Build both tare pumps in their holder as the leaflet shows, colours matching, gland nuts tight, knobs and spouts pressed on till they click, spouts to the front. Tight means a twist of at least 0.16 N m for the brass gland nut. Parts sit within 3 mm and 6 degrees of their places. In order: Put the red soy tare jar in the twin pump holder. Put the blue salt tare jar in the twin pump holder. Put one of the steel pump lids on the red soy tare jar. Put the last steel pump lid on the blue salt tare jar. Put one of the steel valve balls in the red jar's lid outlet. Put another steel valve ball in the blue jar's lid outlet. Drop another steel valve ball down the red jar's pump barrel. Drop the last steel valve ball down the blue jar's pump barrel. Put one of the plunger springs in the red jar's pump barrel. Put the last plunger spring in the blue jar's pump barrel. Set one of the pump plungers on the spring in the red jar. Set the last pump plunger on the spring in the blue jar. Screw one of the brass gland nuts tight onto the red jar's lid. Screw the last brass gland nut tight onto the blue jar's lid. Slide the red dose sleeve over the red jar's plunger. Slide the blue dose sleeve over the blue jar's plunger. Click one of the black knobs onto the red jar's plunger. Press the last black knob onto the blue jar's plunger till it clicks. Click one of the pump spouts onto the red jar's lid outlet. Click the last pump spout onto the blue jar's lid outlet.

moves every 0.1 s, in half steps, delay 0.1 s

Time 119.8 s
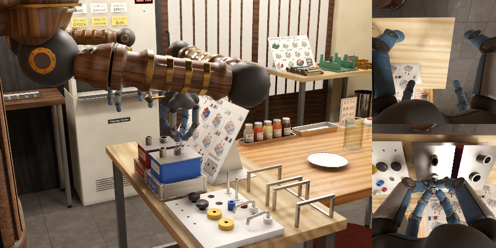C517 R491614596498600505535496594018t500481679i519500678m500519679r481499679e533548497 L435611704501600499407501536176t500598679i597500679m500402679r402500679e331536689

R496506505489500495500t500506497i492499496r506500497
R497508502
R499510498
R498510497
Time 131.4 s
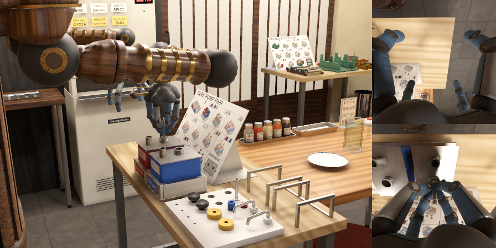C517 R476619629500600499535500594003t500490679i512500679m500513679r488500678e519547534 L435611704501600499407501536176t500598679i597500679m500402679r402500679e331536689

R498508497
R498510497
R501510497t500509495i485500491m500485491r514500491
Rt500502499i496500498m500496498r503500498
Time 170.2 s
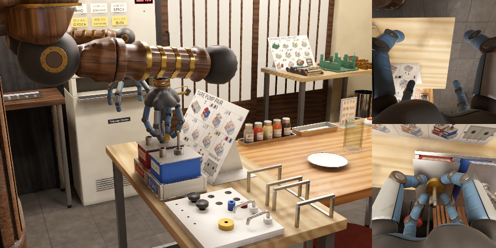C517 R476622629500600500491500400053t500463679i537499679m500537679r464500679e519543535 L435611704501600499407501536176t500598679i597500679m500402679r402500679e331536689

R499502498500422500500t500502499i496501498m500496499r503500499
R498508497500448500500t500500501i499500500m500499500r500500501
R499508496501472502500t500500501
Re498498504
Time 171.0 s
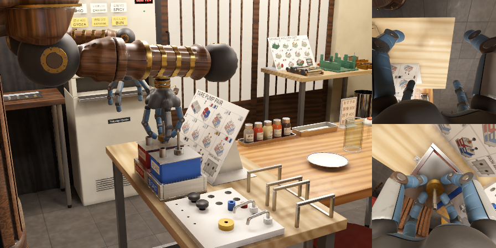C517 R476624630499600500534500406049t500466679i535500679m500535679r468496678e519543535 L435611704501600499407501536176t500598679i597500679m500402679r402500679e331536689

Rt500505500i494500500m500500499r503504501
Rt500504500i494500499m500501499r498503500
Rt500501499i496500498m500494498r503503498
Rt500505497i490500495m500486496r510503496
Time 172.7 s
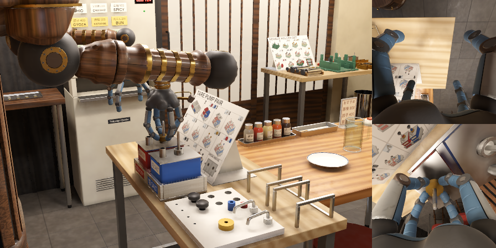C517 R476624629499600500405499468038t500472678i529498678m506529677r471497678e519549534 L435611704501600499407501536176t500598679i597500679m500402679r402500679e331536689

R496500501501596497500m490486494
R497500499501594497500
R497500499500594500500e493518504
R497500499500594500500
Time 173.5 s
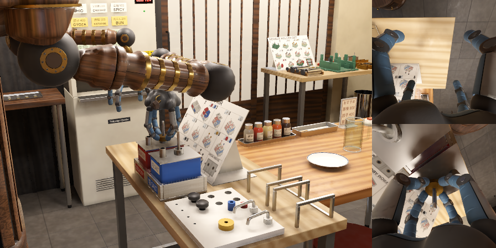C517 R476624629499600500456500590039t500471678i528497677m502530678r471494678e517556533 L435611704501600499407501536176t500598679i597500679m500402679r402500679e331536689

R498500501501594497500i489504495m492485493r517506492e492520503
R500500500501594497500
R501500502502596499500e491520504
R500500500500596500500
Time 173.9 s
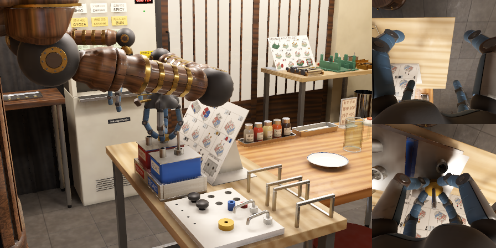C517 R476624629500600500526500596038t500472678i527497676m500530678r471493678e516561533 L435611704501600499407501536176t500598679i597500679m500402679r402500679e331536689

R500500500500594500500i490503496r517508492
R502500499500594500500e489524505
R501498497500594500500
R501498497499596498500e486524505
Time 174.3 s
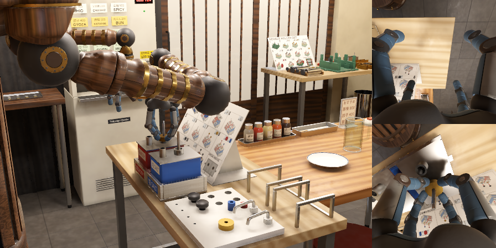C517 R476624629500600500584500555038t500472678i527498677m499530678r471493678e514567533 L435611704501600499407501536176t500598679i597500679m500402679r402500679e331536689

R501500497499598498500i490502496m495483492r518508491
R501500497500600500500e486526505
R499498496500598500500
R499498496500598500500
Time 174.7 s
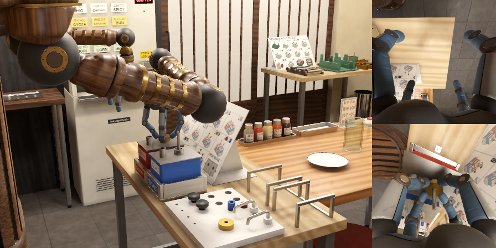C517 R476624630500600500599500483038t500473677i527498677m499531678r471494678e511573533 L435611704501600499407501536176t500598679i597500679m500402679r402500679e331536689

R498498497500596500500e482526505
R498500497500564500500
R498498497500524500500i491502497r518508491
hold
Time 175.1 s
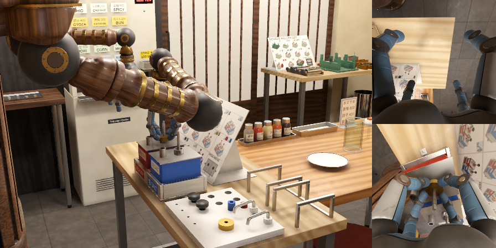C517 R476624629500600500574500433038t500473677i527498677m499531678r471494678e509577533 L435611704501600499407501536176t500598679i597500679m500402679r402500679e331536689

hold
hold
Ri491501496m495481491r518509491
Rt500505498i495501498m497489495r511504495
R498494497t500501499i499500499m500498499r502501499
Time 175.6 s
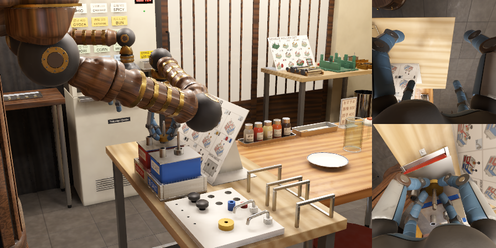C517 R476624629501600500574500433038t500473677i527498677m499531678r471494678e509577533 L435611704501600499407501536176t500598679i597500679m500402679r402500679e331536689

R498490497500498500500t500499500i501500500m500501500r499500500
R498490497500490500500t500498500i501500500m500501500r498500500
R501492497501470502500t500497500i501500500m499501500r498500500
R501496497500436500500t500497500i502500500m500502500r497500500e511476502
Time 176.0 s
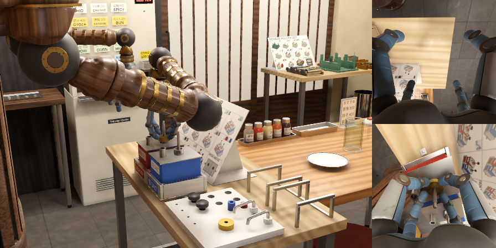C517 R476623629500600500578500437042t500471677i529498678m500533678r469494678e509576533 L435611704501600499407501536176t500598679i597500679m500402679r402500679e331536689

R501498497500410500500t500495500i506500500m500504500r495502500
R499498498500402500500t500495501i506501500m501503500r495504500e513468505
R499498498500402500500t500495501i505501501r497505500
R498498497500402500500t500497501i503501501e511468505
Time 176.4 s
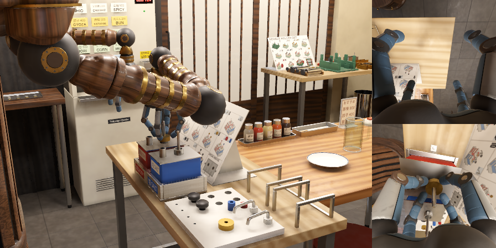C517 R476623629501600500600499499051t500466678i534499678m500536678r464497678e512570533 L435611704501600499407501536176t500598679i597500679m500402679r402500679e331536689

R499498496500404500500r499502501
R501498497500406500500
R499498498498406501500e508474504
R499498498500406500500
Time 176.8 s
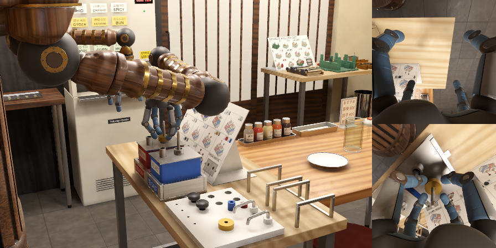C517 R476623629500600500575500566053t500464678i536500679m500537678r463499679e515564533 L435611704501600499407501536176t500598679i597500679m500402679r402500679e331536689

R501496497500406500500e507474503
R498498497500406500500
R499498498500406500500e505476504
R498500497500406500500
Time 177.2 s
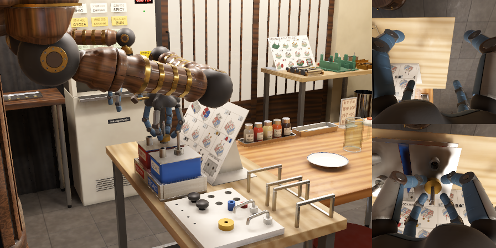C517 R476622629500600500512500599053t500464679i536500679m500537678r463499679e517558533 L435611704501600499407501536176t500598679i597500679m500402679r402500679e331536689

R501498497500406500500
R499498498500406500500e503478505
R498498497500406500500i502499501
R499498496500406500500
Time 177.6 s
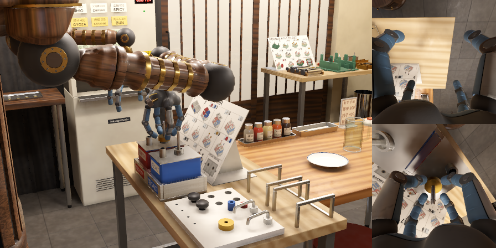C517 R476622630500600500443500582053t500464679i534501678m500537678r463499679e518554534 L435611704501600499407501536176t500598679i597500679m500402679r402500679e331536689

R498498497500404500500e501484504
R498498497500404500500
R499498498500406500500e500480507
R499498498500406500500
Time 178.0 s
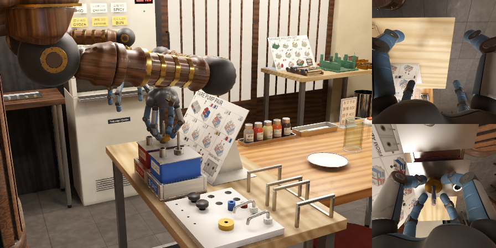C517 R476622629500600500403500524053t500464679i537500679m500537678r463499679e518550534 L435611704501600499407501536176t500598679i597500679m500402679r402500679e331536689

R498498497502406499500
R499498496502406499500e501484504
R501498497500406500500
R499498496500406500500m502502501
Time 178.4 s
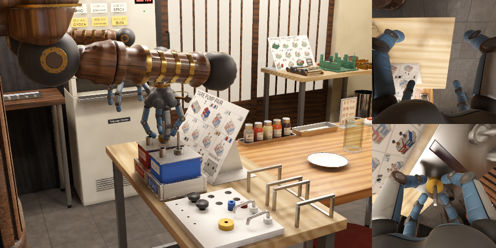C517 R476622629500600500411500454052t500464679i537500679m499535678r463499679e519547534 L435611704501600499407501536176t500598679i597500679m500402679r402500679e331536689

R498500497500406500500m502502502e499486506
R499498498502406499500m500501501
R499496498502406499500
R499498496500406500500e499490503
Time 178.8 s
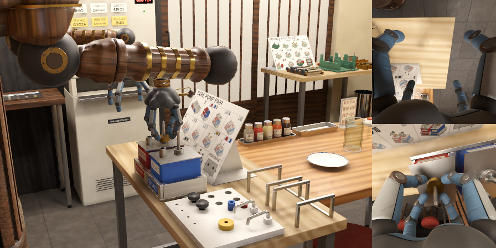C517 R476622629500600500464500407053t500464679i537500679m500537679r463499679e519544535 L435611704501600499407501536176t500598679i597500679m500402679r402500679e331536689

R501500497500406500500i499500500m500499500r501501500
R499502498500422500500
R498506497500448500500e498498504
R499506496500472500500
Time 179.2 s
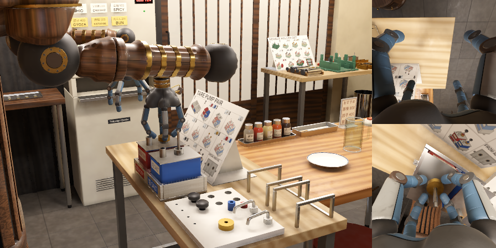C517 R476623630500600500526500404053t500464679i536500679m500536679r464499679e519543535 L435611704501600499407501536176t500598679i597500679m500402679r402500679e331536689

R499504496t500501500
hold
Ri498500500m500498500r499505501
R501502494502500499500t500504501i494500500m500494500r503504501
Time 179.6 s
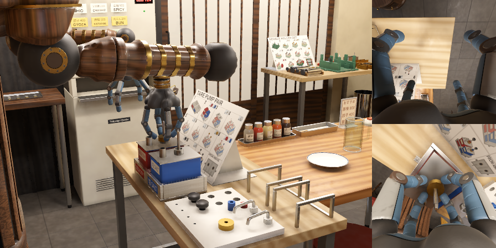C517 R475623630500600500534500406052t500465678i536500679m500536679r467496678e519542535 L435611704501600499407501536176t500598679i597500679m500402679r402500679e331536689

Rr504504501
R499502496t500505500i494500499m500499499r504503500
Ri498500499m500497499r501502500
Rt500504498i494500498m500492497r504502498
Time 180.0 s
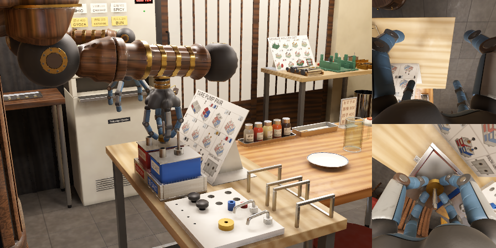C517 R476624629500600500534500406044t500470679i531500679m500534679r471498679e519543535 L435611704501600499407501536176t500598679i597500679m500402679r402500679e331536689

Rt500507496i488500494m500486494r510502495
Rt500510495i482500492m500480491r516502492
Ri483500491r516502492
hold
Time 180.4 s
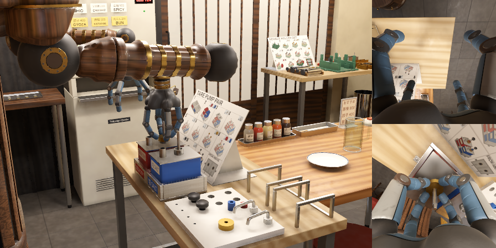C517 R476624629500600500534500406037t500474677i529500678m499531678r472498678e519543535 L435611704501600499407501536176t500598679i597500679m500402679r402500679e331536689

R499500498500502500500i484501492m501482492
R499500498500528500500
R499500498502566499500
R499500498502588499500m500482492e497510502
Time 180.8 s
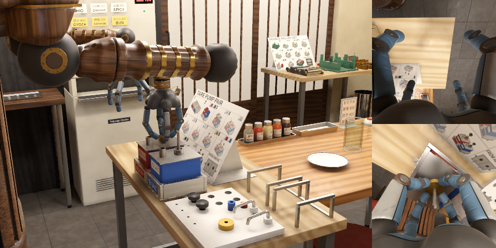C517 R476624629500600500511500401037t500474677i529499678m500531678r472498678e519544535 L435611704501600499407501536176t500598679i597500679m500402679r402500679e331536689

R499500498501594502500
R497500499501594502500e497512502
R498498497500594500500
R496498498500594500500
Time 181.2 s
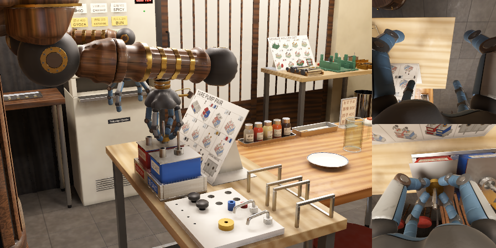C517 R476624629500600500443500418037t500474677i529498678m501530678r472498678e519546534 L435611704501600499407501536176t500598679i597500679m500402679r402500679e331536689

R496500498500594500500i483504492m498483492e497514499
R496498498500594500500
R496498498500594500500
R496502498502594499500m494484493r515499493e495516503
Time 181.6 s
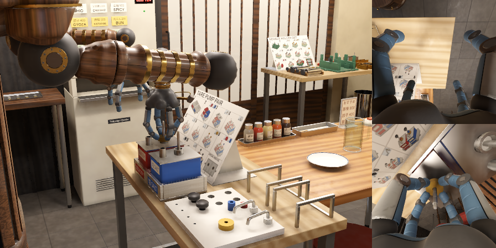C517 R476624629500600500403500475036t500473677i529499678m501529678r473499677e518549534 L435611704501600499407501536176t500598679i597500679m500402679r402500679e331536689

R497502499502594499500
R497502499500594500500
R497502499500594500500i484502493m498485494r515501493e494518502
R497502499500594500500
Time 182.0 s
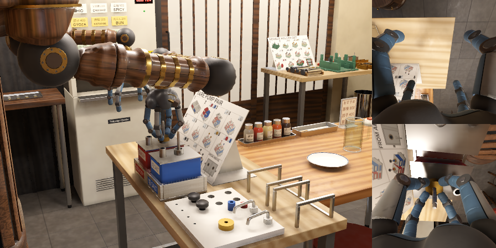C517 R476624629500600500410500544037t500472677i529500678m500529678r472497677e518553534 L435611704501600499407501536176t500598679i597500679m500402679r402500679e331536689

R499502498500592500500e494518502
R499502498500586500500
R499502498500582500500
R499502498500580500500e494518502
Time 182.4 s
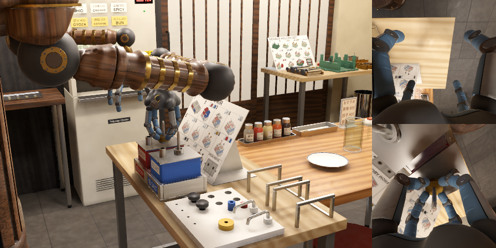C517 R476624629500600500456500590036t500472677i528499678m500529678r472497678e517557533 L435611704501600499407501536176t500598679i597500679m500402679r402500679e331536689

R499502498500578500500
R499502498502578499500t500509496i485502493
R499502498502580499500e492518503
R499502498500580500500m497486493
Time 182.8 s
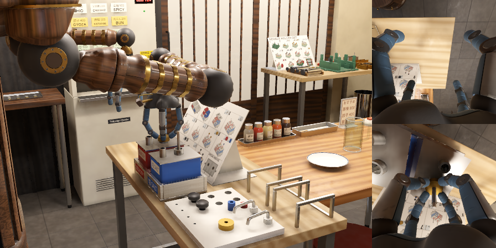C517 R476623629500600500514500599036t500472677i528498678m501528678r472498678e516560533 L435611704501600499407501536176t500598679i597500679m500402679r402500679e331536689

R499502498500580500500
R499504498500580500500t500508496i488504494m495490495r514497493e491522501
R499510498500580500500t500501500i492502497m500493497r508500497
R498510497500580500500t500502499i491502496m500492496r510500496
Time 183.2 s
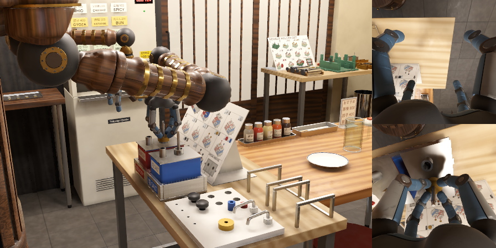C517 R476622629500600500567500574029t500476676i525497676m500525676r474502677e515564533 L435611704501600499407501536176t500598679i597500679m500402679r402500679e331536689

R498512497500582500500i490503496m500491496r511498495e488526501
R498512497500582500500t500504498i489504495m498490495r512496494e490524500
R498512497500580500500i489504495m498490495r513494494e488528501
R498510497500580500500e491520501
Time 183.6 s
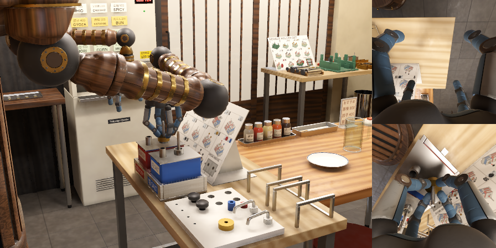C517 R476622629500600500597500523027t500476675i524495676m503524676r475507676e513569533 L435611704501600499407501536176t500598679i597500679m500402679r402500679e331536689

R498510497500568500500e501494502
R498510497500538500500i489506494e504488499
hold
R497510495
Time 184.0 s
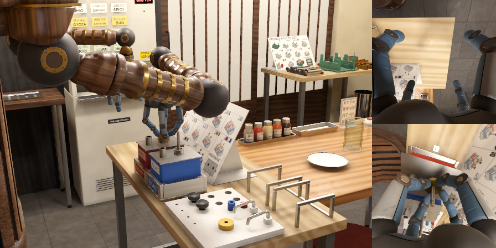C517 R476622630500600500600500493028t500476675i524494676m507524676r474510676e514567533 L435611704501600499407501536176t500598679i597500679m500402679r402500679e331536689

hold
R497508495i491504495m496491495r512496494
R497502495t500498501i498504499m496498499r504496498
R497496495t500490503i509504502m496508502r493496501
R497492495t500486503i514504503m496513503r488496502
R498480494t500490503i511503503m495510503r491495503
R501454494500498500500t500493501i509502502m496509502r491493502e511456509
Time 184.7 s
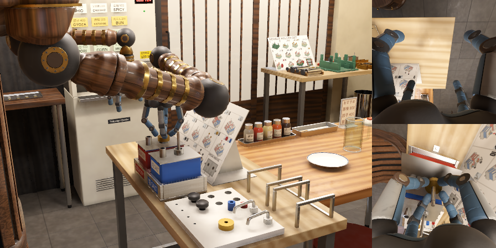C517 R476621629500600500600500492047t500466678i533498678m503533678r467507678e514566533 L435611704501600499407501536176t500598679i597500679m500402679r402500679e331536689

R503432491500494500500r496494501e522430504
R510416476500490500500t500498500m499503500e530418491
R519414453500486500500i501500500e539418469
R529428432500484500500e540440451
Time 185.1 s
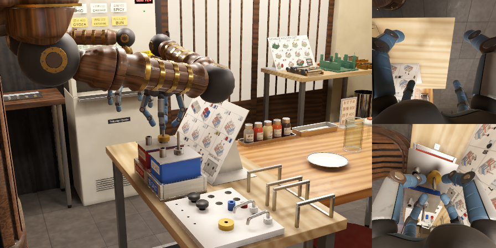C517 R477606626500600500600500498057t500461679i539500679m500538679r462500679e521550530 L435611704501600499407501536176t500598679i597500679m500402679r402500679e331536689

R536450418498484501500e543444432
R539470408498484501500e543454418
R541486404498484501500e538480409
R542500401498484501500e531502404
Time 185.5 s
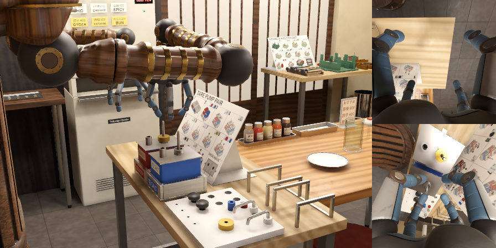C517 R485597608501600501599499510057t500461679i539500679m500538679r462500679e530541511 L435611704501600499407502536176t500598679i597500679m500402679r402500679e331536689

R542508401498484501500e524512407
R541516404498484501500e518516406
R541522404498484501500e513518404
R541526404497484499500e509518402
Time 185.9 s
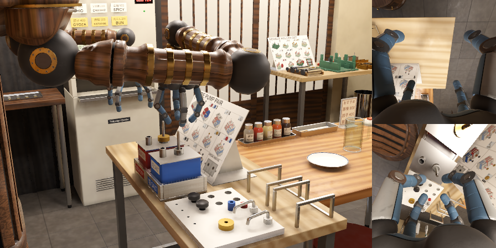C517 R495599588500600501598499522057t500461679i539500679m500538679r462500679e535544489 L435611704501600499407502536176t500598679i597500679m500402679r402500679e331536689

R540528405497486499500e503520401
R538532407498486501500e498516400
R538536409498484501500
R539540411497484499500
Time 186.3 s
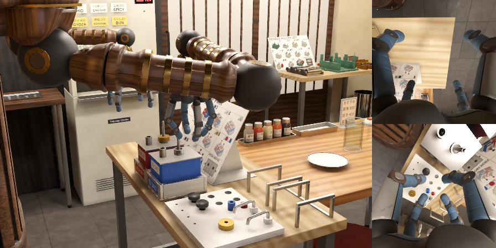C517 R504606567500600501594500533057t500461679i539500679m500538679r462500679e535548465 L435611704501600499407502536176t500598679i597500679m500402679r402500679e331536689

R537542412499484498500
R537544412500486500500e475518403
R537546415498486501500e473514407
R536550418499484498500e469516415
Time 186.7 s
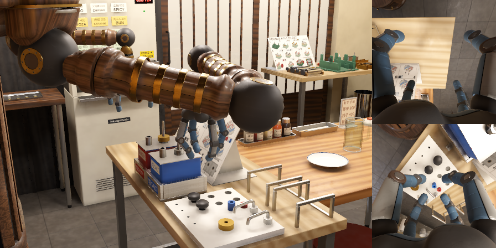C517 R512616549500600501590500544057t500461679i539500679m500538679r462500679e529553443 L435611704501600499407502536176t500598679i597500679m500402679r402500679e331536689

R534554419499484498500e466516417
R533558420500486500500e462516422
R532562425500486500500e462516429
R529570429500484500500e457534440
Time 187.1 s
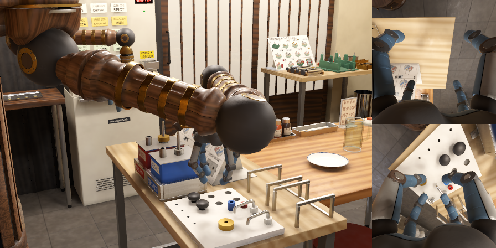C517 R520629531500600501584500555057t500461679i539500679m500538679r462500679e521556425 L435611704501600499407502536176t500598679i597500679m500402679r402500679e331536689

R523572441499486498500e460540452
R515564461499488498500e472534473
R508548480499492498500e486520490
R503524491
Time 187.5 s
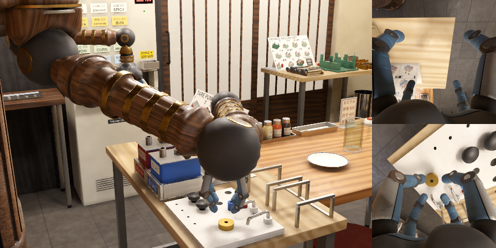C517 R525643521500600500577500563057t500461679i539500679m500538679r462500679e514563417 L435611704501600499407501536176t500598679i597500679m500402679r402500679e331536689

hold
R497498499500500500500
hold
R498508497
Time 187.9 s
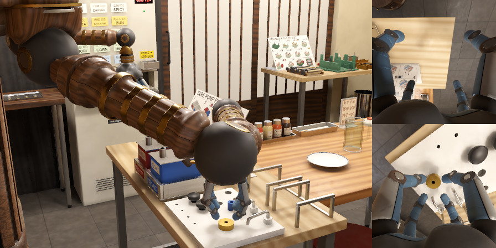C517 R525645521500600500577500564057t500461679i539500679m500538679r462500679e514564417 L435611704501600499407501536176t500598679i597500679m500402679r402500679e331536689

R499532496
R501546494
R501540497
R499526498
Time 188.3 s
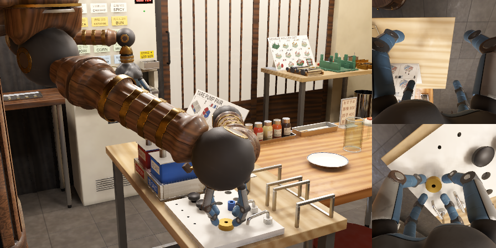C517 R525652520500600500577500564057t500461679i539500679m500538679r462500679e513568418 L435611704501600499407501536176t500598679i597500679m500402679r402500679e331536689

hold
hold
Rt500502500i498500500m500498500r502500500
Rt500507500i492500500m500492500r508500500
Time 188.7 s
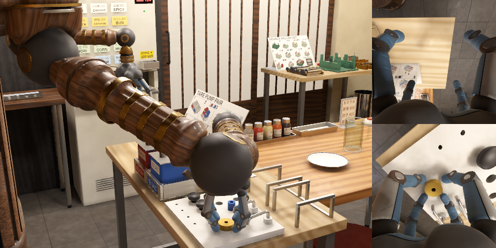C517 R525655520500600500577500564057t500461679i539500679m500538679r462500679e512569418 L435611704501600499407501536176t500598679i597500679m500402679r402500679e331536689

Rt500512500i488500500m500488500r512500500
Rt500503499i495500498m500495498r505500498
Rt500507497i489500495m500489495r511500495
Rt500510495i485500492m500484492r516500492
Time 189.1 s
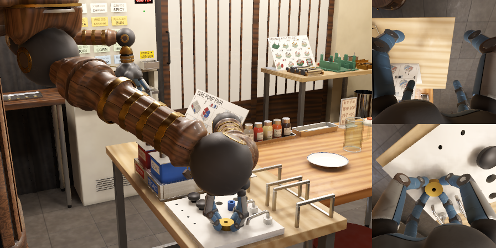C517 R525655520500600500577500564042t500469679i531500679m500531679r469500679e512569418 L435611704501600499407501536176t500598679i597500679m500402679r402500679e331536689

Rt500512495i484500493m500484493r517500493
hold
Rr515500493
hold
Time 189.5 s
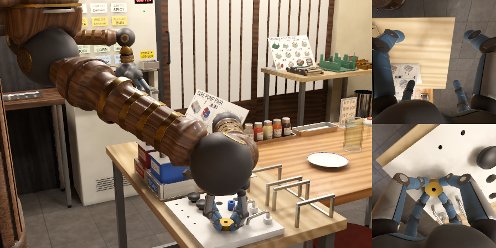C517 R525655520500600500577500564038t500471678i529500678m500529677r471500678e512569418 L435611704501600499407501536176t500598679i597500679m500402679r402500679e331536689

R499496498
R499476498
R499452498500498500500e511472495
R495428513503492501500e519462504
R486412533504488502500e528462520
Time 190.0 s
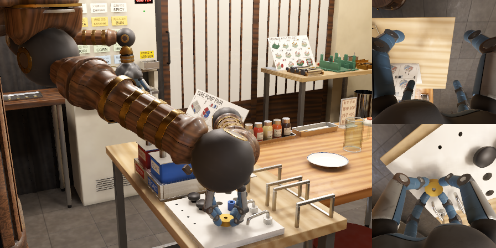C517 R525648520500600500576500565038t500471678i529500678m500529677r471500678e514564418 L435611704501600499407501536176t500598679i597500679m500402679r402500679e331536689

R480412552505486504500e534468535
R476422565507484503500e536476550
R473432574507484503500e540478562
R471436578507484503500e541478571
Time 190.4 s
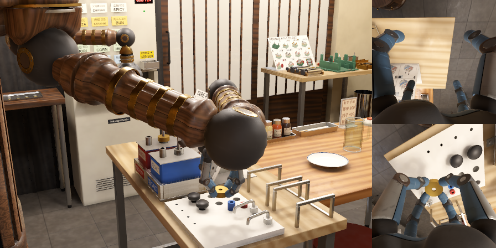C517 R520629533498600504568498573038t500471678i529500678m500529677r471500678e522557428 L435611704501600499407501536176t500598679i597500679m500402679r402500679e331536689

R470440581506484501500e540478577
R468444585506484501500e536484582
R466448586507484503500e532486582
R466452586508486502500i486499494m501486494e527486586
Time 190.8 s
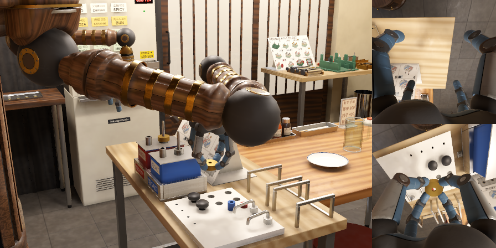C517 R513617552496600508559496581038t500471678i529500678m500529677r471500678e530553446 L435611704501600499407501536176t500598679i597500679m500402679r402500679e331536689

R467454587508486502500e523486588
R469456589508484502500e519488589
R467460590507484500500e516488591
R465464591507484500500e511488594
